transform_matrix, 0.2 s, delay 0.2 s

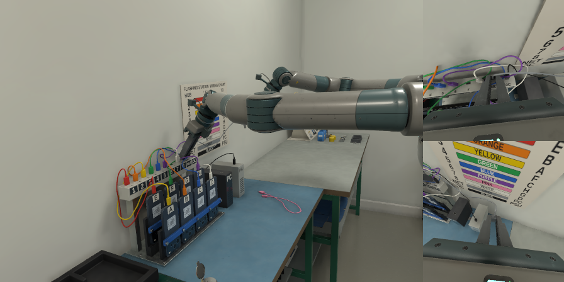R 799 -259 342, 63 13 -77, 20 -98 0, 14. L 920 98 259, 58 0 -81, 0 -100 0, 14. Base. Camera 222 1080 566, 49 -85 -21, -87 -49 -5
right matrix: 0.751 0.196 0.630 0.799 0.149 -0.981 0.128 -0.259 0.643 -0.003 -0.766 0.342; gripper: 0.014
left matrix: 0.814 -0.005 0.580 0.920 -0.004 -1.000 -0.003 0.098 0.580 0.000 -0.814 0.259; gripper: 0.014
base: 0.000 0.000 0.000

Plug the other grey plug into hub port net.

right matrix: 0.751 0.196 0.630 0.798 0.149 -0.981 0.128 -0.259 0.643 -0.003 -0.766 0.342; gripper: 0.000
left matrix: 0.816 -0.005 0.578 0.919 -0.003 -1.000 -0.004 0.098 0.578 0.002 -0.816 0.260; gripper: 0.025
